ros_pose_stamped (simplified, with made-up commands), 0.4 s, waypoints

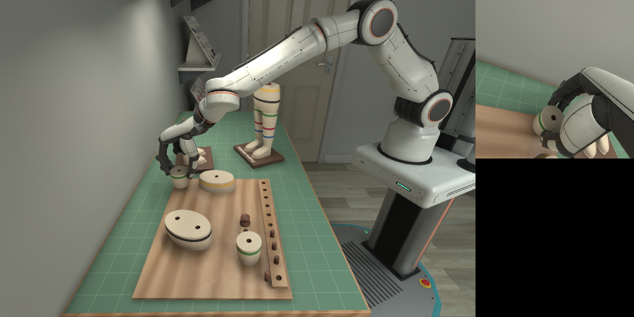R 823 -205 71, 4 -3 -100, 72 -69 5, 50, tips 21 31 177, 34 102 178, 9 102 178, -14 57 90, -30 56 82. Base. Camera 910 464 492, -34 -79 -50, -92 39 1
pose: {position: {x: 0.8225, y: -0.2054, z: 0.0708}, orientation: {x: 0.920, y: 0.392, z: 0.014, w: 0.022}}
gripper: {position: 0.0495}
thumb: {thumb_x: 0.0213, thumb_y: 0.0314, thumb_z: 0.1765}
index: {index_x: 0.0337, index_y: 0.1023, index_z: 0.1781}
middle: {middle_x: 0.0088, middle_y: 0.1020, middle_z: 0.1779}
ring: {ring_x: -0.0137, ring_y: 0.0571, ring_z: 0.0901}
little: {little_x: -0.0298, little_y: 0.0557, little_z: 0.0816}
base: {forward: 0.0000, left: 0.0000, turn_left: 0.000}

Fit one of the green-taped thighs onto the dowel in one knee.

pose: {position: {x: 0.8106, y: -0.2325, z: 0.1529}, orientation: {x: 0.910, y: 0.415, z: 0.014, w: 0.022}}
gripper: {position: 0.0345}
thumb: {thumb_x: 0.0223, thumb_y: 0.0481, thumb_z: 0.1736}
index: {index_x: 0.0327, index_y: 0.0927, index_z: 0.1764}
middle: {middle_x: 0.0088, middle_y: 0.0935, middle_z: 0.1754}
ring: {ring_x: -0.0141, ring_y: 0.0581, ring_z: 0.0838}
little: {little_x: -0.0291, little_y: 0.0572, little_z: 0.0764}
base: {forward: 0.0000, left: 0.0001, turn_left: 0.000}
